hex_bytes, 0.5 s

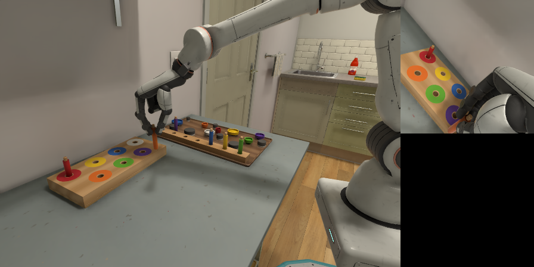R -135 265 654, -2 100 1, -98 -3 22, 4, tips 21 55 176, 34 79 178, 9 81 178, -15 60 80, -31 59 72. Base. Camera 1248, 1 39 92, 100 -3 0

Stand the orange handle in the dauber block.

D01B0382A800800800FFF800800800800800800800800800800800800800800800800800800
